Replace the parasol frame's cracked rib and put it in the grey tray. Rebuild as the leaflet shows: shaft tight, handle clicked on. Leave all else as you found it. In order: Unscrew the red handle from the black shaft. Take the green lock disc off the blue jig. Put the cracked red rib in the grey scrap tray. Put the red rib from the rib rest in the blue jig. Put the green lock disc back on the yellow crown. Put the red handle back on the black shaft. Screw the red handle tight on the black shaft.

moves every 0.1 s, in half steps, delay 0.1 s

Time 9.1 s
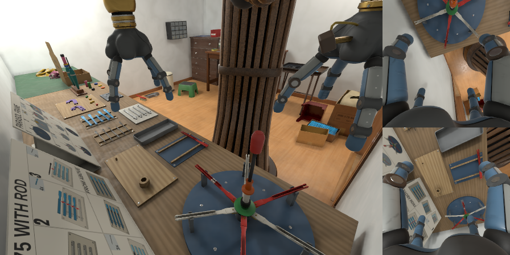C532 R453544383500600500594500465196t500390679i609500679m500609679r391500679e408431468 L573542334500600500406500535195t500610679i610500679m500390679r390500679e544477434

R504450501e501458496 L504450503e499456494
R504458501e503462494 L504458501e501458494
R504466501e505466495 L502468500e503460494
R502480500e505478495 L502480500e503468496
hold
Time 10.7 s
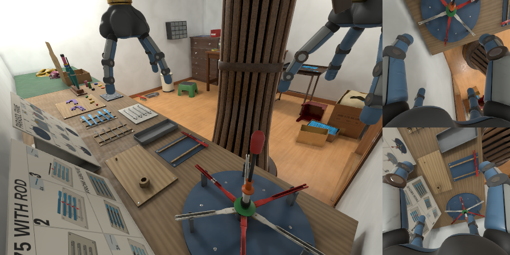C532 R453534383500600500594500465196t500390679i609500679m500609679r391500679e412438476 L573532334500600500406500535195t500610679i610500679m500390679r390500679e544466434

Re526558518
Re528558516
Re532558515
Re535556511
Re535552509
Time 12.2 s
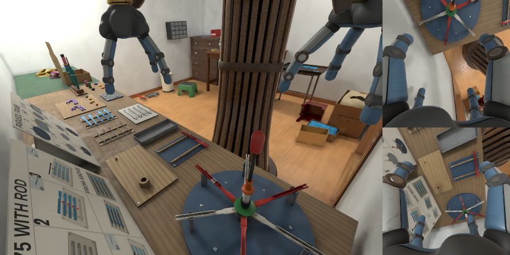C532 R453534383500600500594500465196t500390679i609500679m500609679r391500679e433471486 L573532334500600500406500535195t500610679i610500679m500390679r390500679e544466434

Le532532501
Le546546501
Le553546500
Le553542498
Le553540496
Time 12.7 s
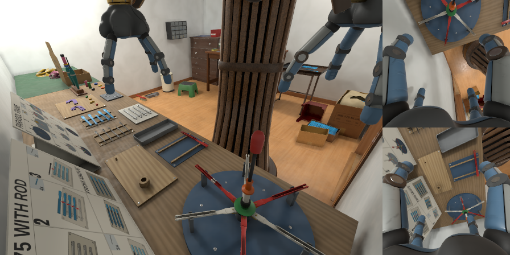C532 R453534383500600500594500465196t500390679i609500679m500609679r391500679e433471486 L573531334501600500406501535195t500610679i610500679m500390679r390500679e555477436

Le554538494
Le552532492
Le550528491
Le550526489
Le548524489
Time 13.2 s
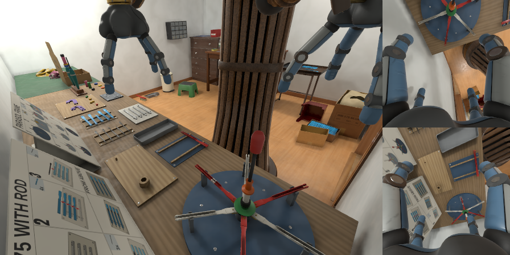C532 R453534383500600500594500465196t500390679i609500679m500609679r391500679e433471486 L573532334501600500406501535195t500610679i610500679m500390679r390500679e570486435

Le544520488
Le542518488
Le542514488
Le540512488
Le536510487
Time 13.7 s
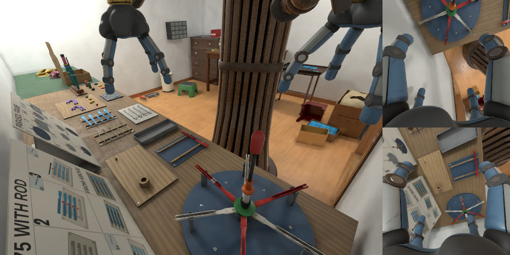C532 R453534383500600500594500465196t500390679i609500679m500609679r391500679e433471486 L573532334501600500406501535195t500610679i610500679m500390679r390500679e583492434

Le534510487
Le532508487
Le530506486
Le528504486
Le528504486
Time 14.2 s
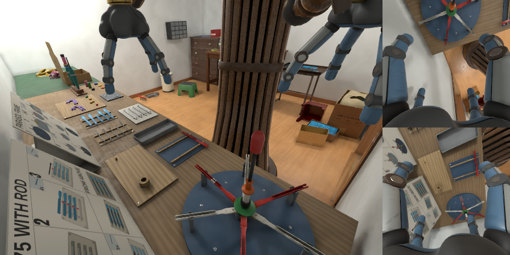C532 R453534383500600500594500465196t500390679i609500679m500609679r391500679e433471486 L573532334501600500406501535195t500610679i610500679m500390679r390500679e592494431

hold
hold
hold
R512510500 L496500499500516502500t500496500i495500500m500505500r505500500
R527524498500498500500 L488500496500538500500t500490500i490500500m500510500r510500500
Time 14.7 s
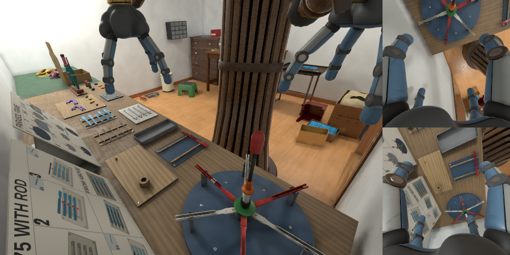C532 R453535383500600500594500465196t500390679i609500679m500609679r391500679e434471486 L573532334500600500408500540195t500609679i608500679m500392679r392500679e595495431

R548544493500496500500 L482502495500560500500t500489500i488500500m500512500r512500500
R565560487500496502500 L477502492500580502500t500491500i489500500m500511500r511500500
R577572485500496502500 L471504492500594502500t500494500i489500500m500511500r511500500
R579574486498494500500 L469504491500600500500t500494500i489500500m500511500r511500500
R579576486498494500500 L467502491500600500500t500494500i489500500m500511500r511500500
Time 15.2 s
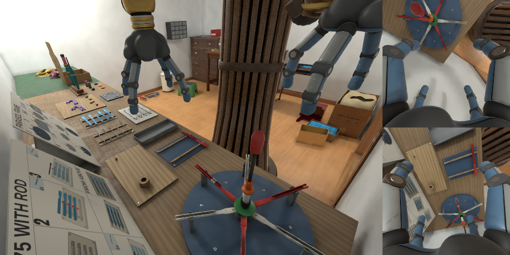C532 R470552380500600501595500469196t500390679i609500679m500609679r391500679e443478480 L565533332500600500462500592163t500594679i589500679m500411679r411500679e595494427

R579576488498494500500 L465502491502602500500t500493500i489500500m500511500r511500500
R581580486498494502500 L465502491502604500500t500492500i489500500m500511500r511500500
R583580486498494502500 L465504491500606502500t500492500i489500500m500512500r512500500
R579576486498496500500 L465504491500606502500t500491500i488500500m500512500r512500500
R573570487498496500500 L465502491500606502500t500491500i488500500m500512500r512500500
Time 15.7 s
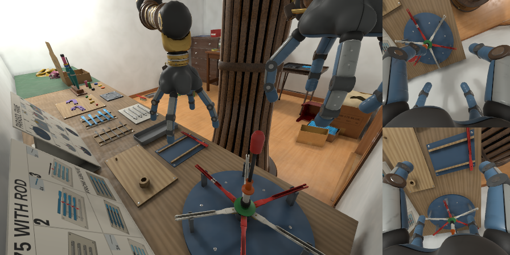C532 R491574376500600501597501474196t500390679i609500679m500609679r391500679e456484472 L555534328501600501557499582133t500581679i572500679m500428679r428500679e594491421

R556552490498496500500 L463502490500606502500t500491500i488500500m500512500r512500500
R537534495 L463504490500606502500t500491500i488500500m500512500r512500500
R516516498 L463502490500608500500t500490500i488500500m500512500r512500500
L463502492500608500500t500488500i488500500m500512500r512500500
L463502492500606502500t500488500i487500500m500513500r513500500
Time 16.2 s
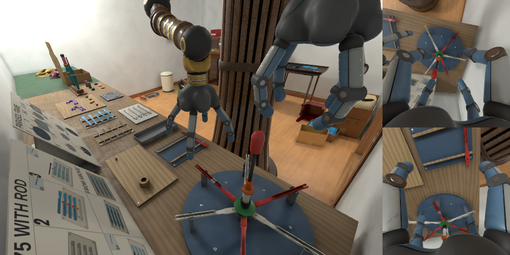C532 R500583374500600500597500476196t500390679i609500679m500609679r391500679e462485468 L544536325502600501600499493099t500565679i554500679m500446679r446500679e594488414

L465504491500606502500t500488500i487500500m500513500r513500500
L465504491500608502500t500487500i487500500m500513500r513500500
L465502491500606502500t500487500i487500500m500513500r513500500
L467502493500604502500t500487500i487500500m500513500r513500500
L467502493500600502500t500487499i487500499m500512499r512500499
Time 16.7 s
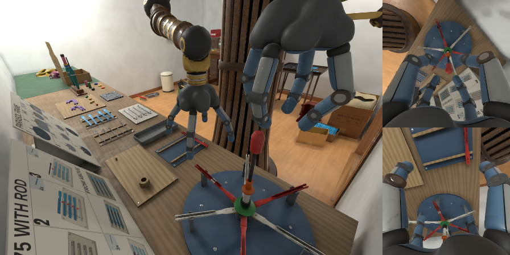C532 R500583374500600500597500476196t500390679i609500679m500609679r391500679e462486468 L534537322501600500546500411059t500544679i535500680m500466680r466500680e594483406

L475508494500580502500t500487499i493500499m500507499r507500499
L482512495500556502500t500487500i495500500m500505500r505500500
L492518499500530502500t500497500i498500499m500502499r502500499
L498520502498510502500t500494497i486500494m500514494r514500494
L502512502t500496500i499500500m500501500r501500500
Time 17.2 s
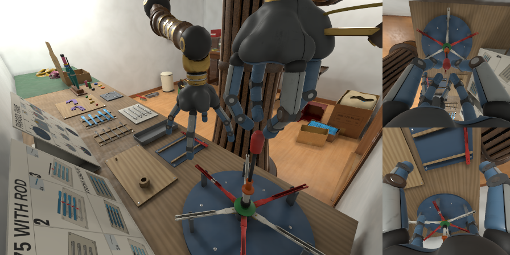C532 R500583374500600500597500476196t500390679i609500679m500609679r391500679e462486468 L529541321501600500502500400033t500530678i523500677m500477677r477500677e594481403

Lt500494499i495500498m500505498r505500498
L502498502500500500500t500490495i488500493m500512493r512500493
Lt500501501i504500502m500496502r497500502
Lt500503503r491500504
hold
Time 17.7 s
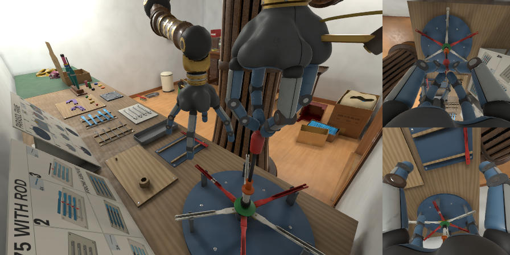C532 R500583374500600500597500476196t500390679i609500679m500609679r391500679e462486468 L529542321501600499502499400026t500525678i521500677m500479677r479500677e594481403

Lm500495502r495500502
R502496502 L503496505
Li501500500
hold
hold
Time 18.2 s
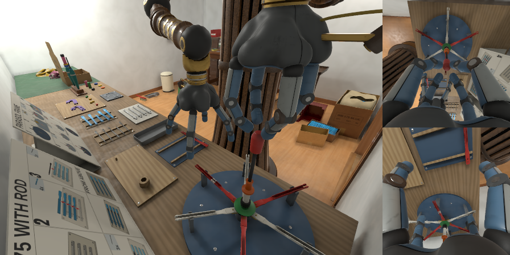C532 R500582374500600500597500476196t500390679i609500679m500609679r391500679e462486468 L530542321501600499502499400032t500526679i525500679m500474679r474500679e594482403

R502498502
Re519512505
Re540524514
Re548528515
Re549524513
Re547522511
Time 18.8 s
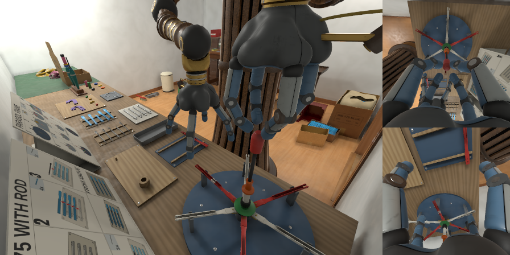C532 R500582374501600500597500476196t500390679i609500679m500609679r391500679e471491473 L530542321501600499502499400032t500526679i525500679m500474679r474500679e594482403

Re545518509
Re544516507
Re542514504
Re538512504
Re536508501
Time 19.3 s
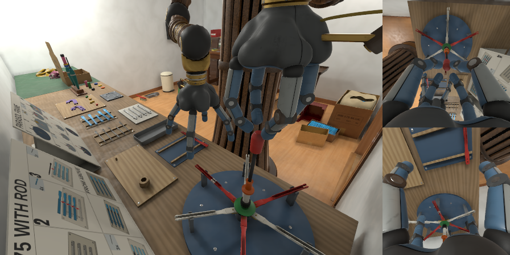C532 R500582374501600500597500476196t500390679i609500679m500609679r391500679e483496476 L530542321501600499502499400032t500526679i525500679m500474679r474500679e594482403

Re533506499
Re529506498
Re527506498
Re525504498
Re523502497
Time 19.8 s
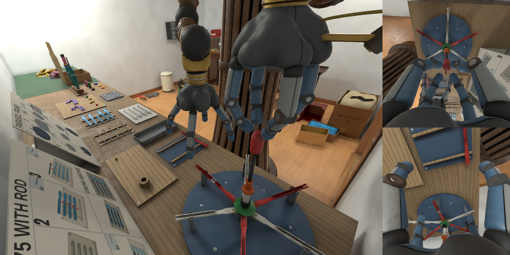C532 R500582374500600500597500476196t500390679i609500679m500609679r391500679e492499478 L530542321501600499502499400032t500526679i525500679m500474679r474500679e594482403

hold
hold
R500500502
hold
R500498502
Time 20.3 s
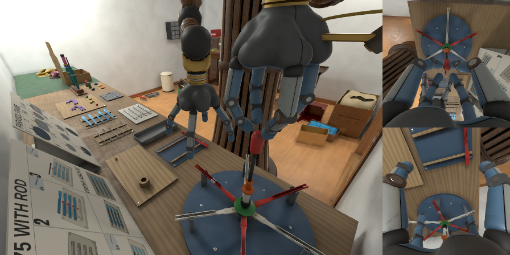C532 R500582374500600500597500476196t500390679i609500679m500609679r391500679e494499478 L530542321501600499502499400032t500526679i525500679m500474679r474500679e594482403

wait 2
R501498504 L501498504 B501501500
R499498506 L499498506 B501502500
R497498508 L499500508 B502503499
R497498510 L499500510 B503504499
R497498510 L498498512 B503505499
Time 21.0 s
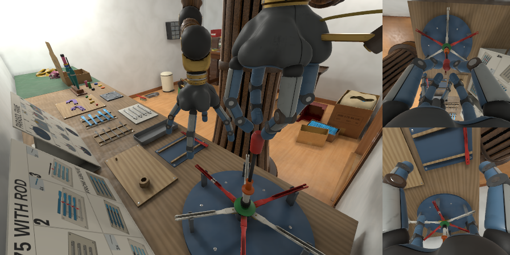C532 R500582374500600500597500476196t500390679i609500679m500609679r391500679e496499478 L529542321501600499502499400032t500526679i525500679m500474679r474500679e595482402

R496500512500498500500 L498498512 B504505499
R496500516 L498498514500498500500 B505506499
R493498517 L496498516 B505508499
R494498515 L493500517 B505509499
R495498518 L495498519 B506509499
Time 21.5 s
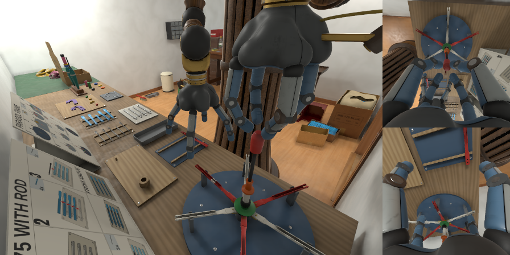C532 R500582374500600500597500476196t500390679i609500679m500609679r391500679e500500479 L530542321501600499502499400032t500526679i525500679m500474679r474500679e597483401

R493500521 L495498519 B507509498
R491500521500498502500 L493498521 B508510498
R489498521 L490500523500498500500 B508511498
R490498523 L492500523 B508512498
R488498525 L492498525 B509512498
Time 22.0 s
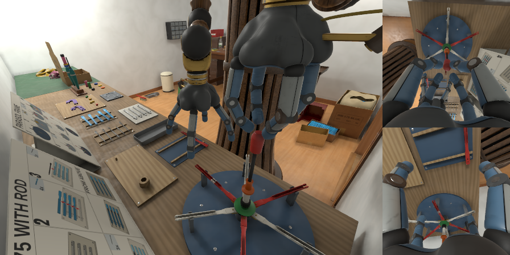C532 R500582374500600500597500476196t500390679i609500679m500609679r391500679e508502479 L530542321501600499502499400032t500526679i525500679m500474679r474500679e600485398

R490498525 L492496527 B509513498
R490500525500498500500 L492498527 B509513498
R488500526 L492500527 B509513498
R488498526 L490500527500498500500 B510513498
R488500526 L488498526 B510514497
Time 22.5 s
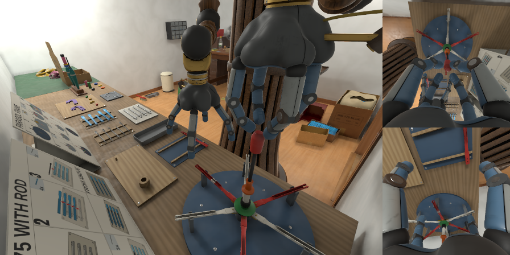C532 R500582374500600499597500477196t500390679i609500679m500609679r391500679e518503477 L531542321501600499502499400032t500526679i525500679m500474679r474500679e604487394

R488500526 L490498527e490504513 B510514497
R488498526502498502500 L492498529 B510514498
R490498527 L492498529502498500500 B510514498
R488498526 L490498529 B509514497
R490500527500500500500 L490500527 B509514497
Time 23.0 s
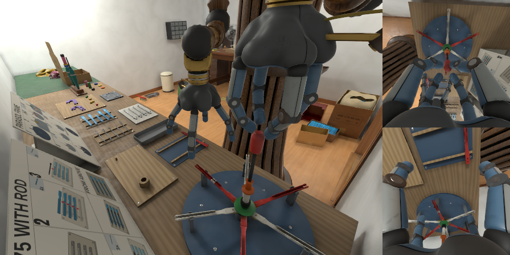C532 R501582374500600500597500476196t500390679i609500679m500609679r391500679e529503475 L531542321501600500503500400032t500526679i525500679m500474679r474500679e607489390

R488498526 L490500527 B509513498
R488498525500498500500 L490498527500498500500 B509513498
R489500523 L490498527 B509512498
R489500523 L492498525 B509512498
R490498523 L492500523 B508512498
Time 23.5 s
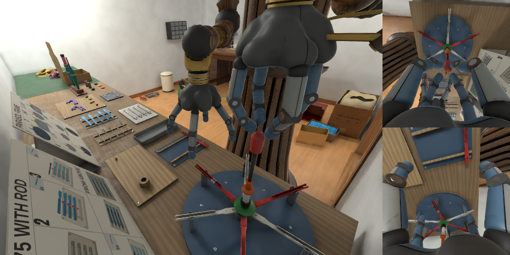C532 R501582374500600500597500477196t500390679i609500679m500609679r391500679e538503472 L531542321501600500503500400032t500526679i525500679m500474679r474500679e611490385

R490498523 L493498521 B508511498
R493498521 L495498521 B507510498
R493498519500498500500 L493498519500498502500 B507510498
R491498517 L493498519 B506509499
R494500515 L495498518 B506508499
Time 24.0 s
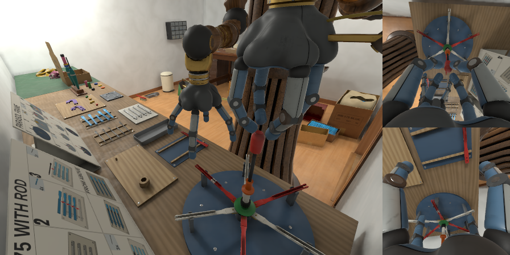C532 R501582374500600499597500477196t500390679i609500679m500609679r391500679e545503469 L531542321500600500503500400032t500526679i525500679m500474679r474500679e614491382

R496500516 L496500516 B505507499
R496500514 L496498514 B505507499
R496498512 L498498512 B504506499
R497498510 L499498510 B503505499
R497498508 L499500510 B502503499
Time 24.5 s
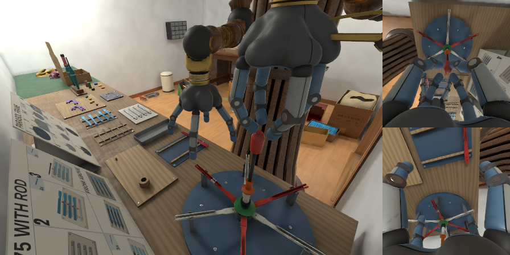C532 R502582373500600500597500476196t500390679i609500679m500609679r391500679e549503467 L532542320500600500503500400032t500526679i525500679m500474679r474500679e616491379

R499498506 B502502499
R499498506 L499498506 B501502500
hold
hold
hold
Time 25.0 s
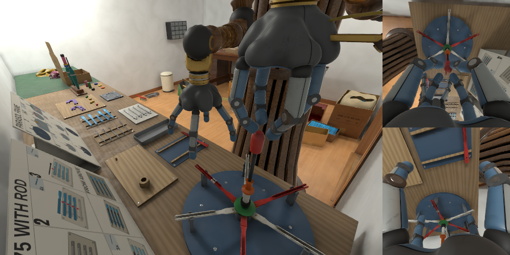C532 R502582374500600500597500476196t500390679i609500679m500609679r391500679e550503466 L532542320500600500502500400032t500526679i525500679m500474679r474500679e616492379

Ri502500499r498500499
Ri511500496r489500496
Ri517500492r483500492
Ri523500487r477500487
Ri525500484r475500484
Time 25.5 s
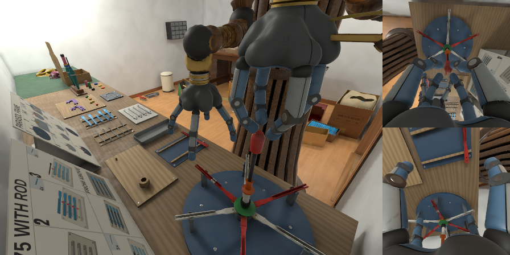C532 R502582373500600500597500476196t500390679i626500671m500609679r374500671e550503466 L532542320500600500502500400032t500526679i525500679m500474679r474500679e616492379

Ri519500487r481500487
Ri511500492
Rr496500496
Rr498500498
Rt500505500m500495500 L500500502500510500500
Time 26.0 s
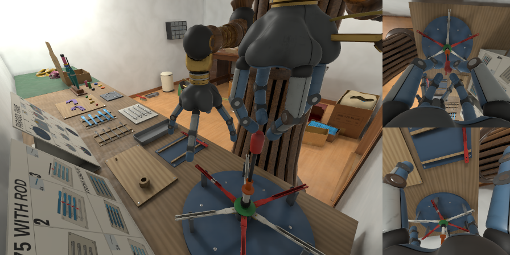C532 R502582374500600500597500476196t500390679i645500659m500609679r355500658e550503466 L532542320500600500502500400032t500526679i525500679m500474679r474500679e616492379

Rt500510500m500490500 L493502503500532500500
Rt500512500m500489500 L491512503500544500500
Rt500509500m500489500 L491532503500542500500
Rt500506500m500489500 L494542501500532502500
Rt500505500m500489500 L500536502
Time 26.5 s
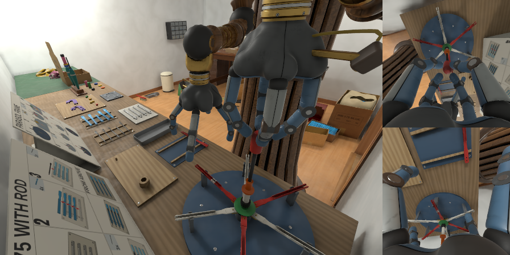C532 R502582374500600500597500476168t500405679i644500659m500593679r354500658e550503466 L529548321500600500470500405032t500526679i525500679m500474679r474500679e616491377

Rt500505500m500489500 L502524502t500494500i495500500m500505500r505500500
Rt500507500m500489500 L502512502500500500500
Rt500508500m500489500 Lt500494500i495500500m500506500r505500500
Rt500508500m500489500 Lt500494500i495500500m500506500r506500500
Rt500508500m500489500 Lt500499499i495500500m500501499r501500499
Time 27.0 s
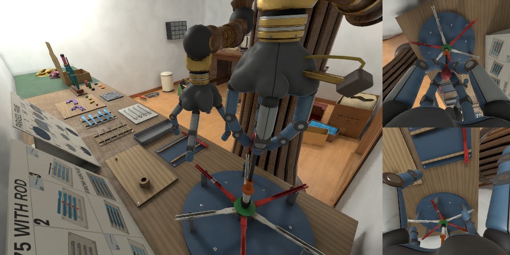C532 R502582374500600500597500476140t500416679i644500659m500576679r354500657e550503466 L529552321500600500469500405022t500520680i521500679m500478680r478500680e616491378

Rt500508500m500489500 Lt500496497i496500498m500506497r505500497
Rt500508500m500488500 Lt500490494i488500493m500514492r513500492
Rt500508500m500488500 Lt500485492i482500488m500521488r521500488
Rt500508500m500488500 Lt500488494i485500492m500517491r517500492
Rt500511500m500487500 Li486500492m500517491r516500492
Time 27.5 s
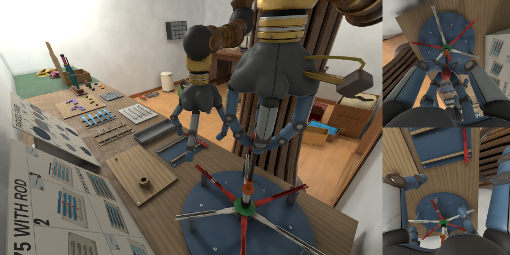C532 R502582373500600500597500476110t500429679i644500659m500558679r354500657e550503466 L529552321500600500469500405019t500518679i519500678m500480679r480500679e616491378

Rt500512500m500487499
Rt500512500m500487494
Rt500513500m500487489
Rt500513499m500489487
Rt500513495m500489490 L504498503500490500500
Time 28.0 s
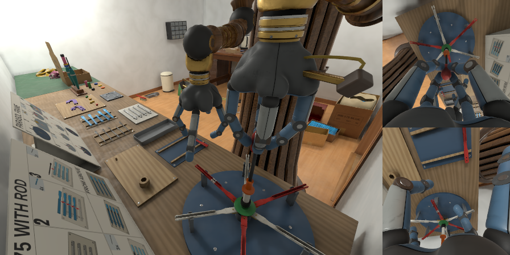C532 R502582374500600500597500476068t500449679i644500659m500537668r354500657e550503466 L529552321500600500469500405019t500518679i519500678m500480679r480500679e616491378

Rt500513489m500489494 L504498503500454500500
Rt500510488m500490497 L502498502500418500500t500488494i485500491m500518490r517500491
Rt500511489m500494499 L502498500500402500500t500487493i483499490m498519489r518501490
Rt500510494m500496500 L502498502500400500500t500485492i480499488m498522488r520501488
Rt500508497 L502498502498400500500i479499487m498523486r522501487
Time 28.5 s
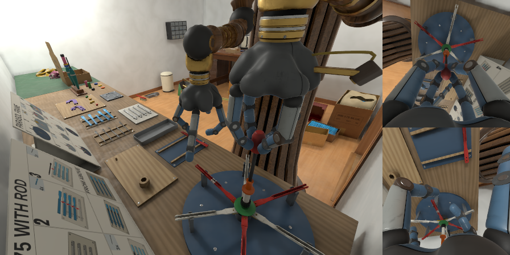C532 R502582374500600500597500476037t500469663i644500659m500525663r354500657e550503466 L529552321500600500538500408019t500518679i519500678m501480679r480499679e615492380

Rt500505499 L502498500498400500500m499523487
Rt500504500 L502498500500400500500
Rt500494502m500499499 L502498500500400500500
Rt500501500i502500498m500501500 L502498502500400500500
Rt500503499m500501500 L502498502500400500500
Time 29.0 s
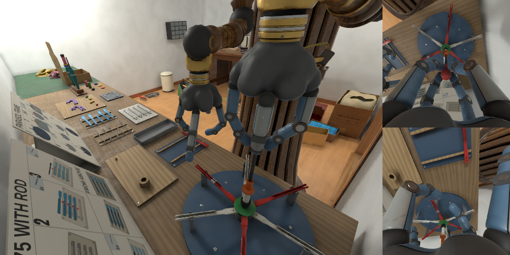C532 R502582374500600500597500476033t500471664i644500659m500523662r354500657e550503466 L529552321500600500598500478019t500518679i519500678m500480679r480499679e612492384

Rm500500501 L502498502500400500500
Ri503500497 L502498502500400500500
Rt500501500 L504498501500402500500
L504498501500402500500
Rm500500499 L502498502500400500500
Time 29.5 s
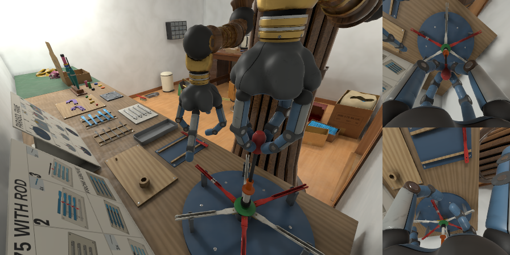C532 R502582374500600500597500476028t500476662i644500660m500524663r354500657e550503466 L529552321500600500575500566019t500518679i519500678m500480679r480499679e610492386

L502498502498400500500
L502498500498400500500
L502498500500400500500
L502498500500400500500m498523487r522502488e482496513
L502498502500400500500
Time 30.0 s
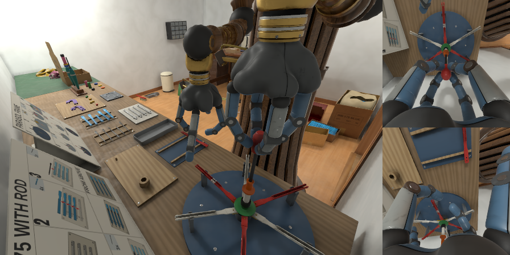C532 R502582374500600500597500476028t500476663i644500660m500524662r354500657e550503466 L529552321500600500489500599019t500518679i519500678m500480679r480500679e607492390

L502498502500400500500
L504498501498400500500
L504498503498402500500
L504498503498402500500
L504498503500400500500
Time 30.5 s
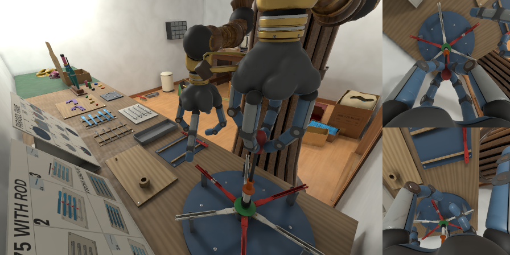C532 R502582374500600500597500476028t500476663i644500660m500524662r354500657e550503466 L529552321500600500413500549019t500518679i519500678m500480679r480500679e604491393

L502498502500400500500t500486492i482499489m498521488r520501488
L502498500498400500500t500494497i491500496m499510496r509501496
L502498500498400500500t500501500i501500500m500499500r500500501
L504498503500424500500t500501500r499500500
L502500502500464500500t500501499i501500499m500499499r499500499
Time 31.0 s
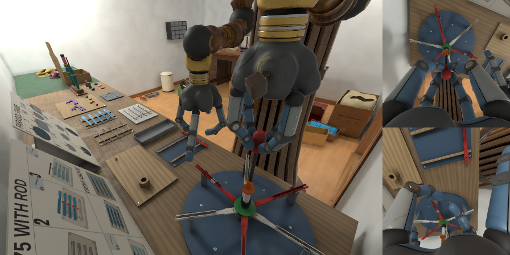C532 R502582374500600500597500476028t500476663i644500660m500524662r354500657e550503466 L529551321500600501407500464022t500520679i521500679m500478679r479500680e601491396

L502500500t500502499i501500499m500498499r498500499
Lt500504500i503500500m500496500r496500500
Lt500506500i506500500m500495500r495500500
Lt500504500i504500501m500498500r497500500
L502498502500530500500
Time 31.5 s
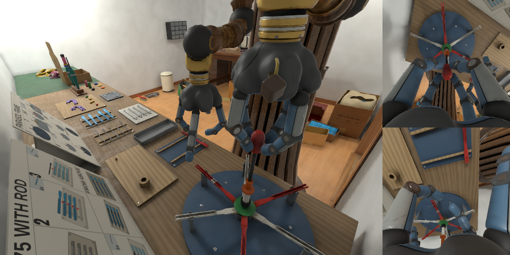C532 R502582373500600500597500476028t500476663i644500660m500524662r354500657e550503466 L529552321500600500408500460033t500526679i525500678m500474679r474500679e601491396

L502498502500572500500
L504498501500594500500
L504498501500600500500
L504498501500600500500
L504498501500600502500
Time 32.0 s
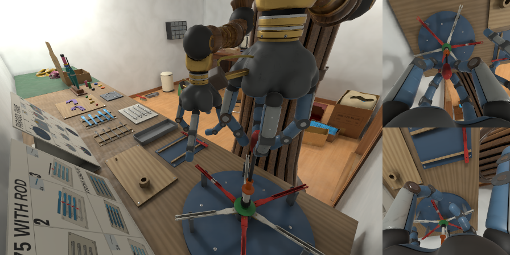C532 R502582374500600500597500476028t500476663i644500660m500524662r354500657e550503466 L529551321501600500409501541032t500526679i526500679m500474679r474500679e604491393

L504498501502600502500
L504498503502598500500
L504498501500598500500
L502500500500600500500
L502498500500600500500
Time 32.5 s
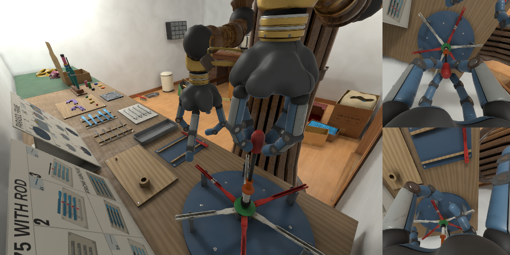C532 R502582374500600500597500476028t500476663i644500660m500524662r354500657e550503466 L529552321500600500480500598032t500526679i526500679m500474679r474500679e607492390

L502498500500600500500
L502498502500600500500
L504498503500598500500
L504498501502598500500
L502498500502600500500
